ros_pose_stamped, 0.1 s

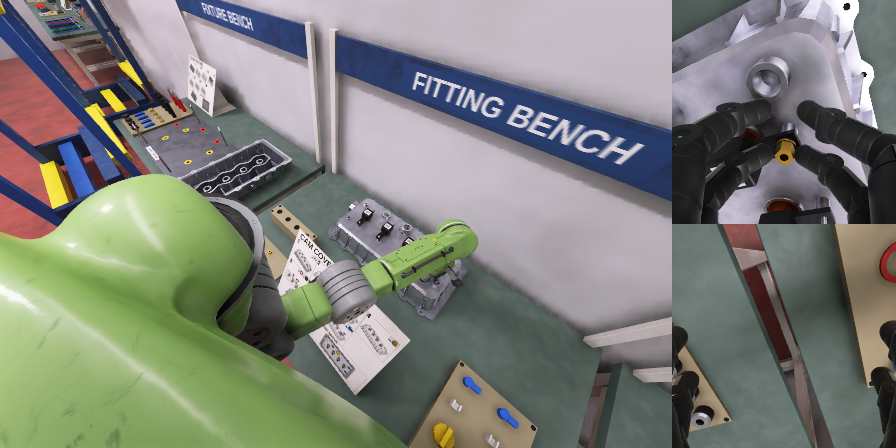R 147 -495 167, 0 0 -100, 42 91 0, 126, tips 18 -74 147, 18 74 147, -18 74 147, -18 -74 147. L 540 -4 100, 13 -1 -99, -84 52 -12, 16, tips 18 16 146, 18 -16 147, -18 -16 147, -18 16 147. Base. Head 38 53. Camera 90 44 806, 47 37 -80, 61 -79 0
right_pose: {position: {x: 0.1471, y: -0.4945, z: 0.1671}, orientation: {x: 0.217, y: 0.976, z: -0.002, w: 0.001}}
right_gripper: {position: 0.1261}
right_thumb: {thumb_x: 0.0184, thumb_y: -0.0738, thumb_z: 0.1467}
right_index: {index_x: 0.0184, index_y: 0.0737, index_z: 0.1467}
right_middle: {middle_x: -0.0184, middle_y: 0.0737, middle_z: 0.1467}
right_ring: {ring_x: -0.0184, ring_y: -0.0737, ring_z: 0.1467}
left_pose: {position: {x: 0.5395, y: -0.0043, z: 0.1001}, orientation: {x: -0.487, y: 0.871, z: -0.039, w: 0.055}}
left_gripper: {position: 0.0159}
left_thumb: {thumb_x: 0.0184, thumb_y: 0.0159, thumb_z: 0.1463}
left_index: {index_x: 0.0184, index_y: -0.0161, index_z: 0.1467}
left_middle: {middle_x: -0.0184, middle_y: -0.0159, middle_z: 0.1468}
left_ring: {ring_x: -0.0184, ring_y: 0.0161, ring_z: 0.1465}
base: {forward: 0.0000, left: 0.0000, turn_left: 0.000}
head: {pan: 0.662, tilt: 0.925}

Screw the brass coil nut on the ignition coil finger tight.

right_pose: {position: {x: 0.1472, y: -0.4944, z: 0.1671}, orientation: {x: 0.217, y: 0.976, z: -0.002, w: 0.001}}
right_index: {index_x: 0.0184, index_y: 0.0736, index_z: 0.1467}
right_middle: {middle_x: -0.0184, middle_y: 0.0736, middle_z: 0.1467}
left_pose: {position: {x: 0.5454, y: -0.0066, z: 0.1014}, orientation: {x: -0.649, y: 0.757, z: -0.050, w: 0.048}}
left_gripper: {position: 0.0102}
left_thumb: {thumb_x: 0.0184, thumb_y: 0.0119, thumb_z: 0.1463}
left_index: {index_x: 0.0184, index_y: -0.0111, index_z: 0.1467}
left_middle: {middle_x: -0.0184, middle_y: -0.0109, middle_z: 0.1468}
left_ring: {ring_x: -0.0184, ring_y: 0.0111, ring_z: 0.1465}
head: {pan: 0.659, tilt: 0.924}
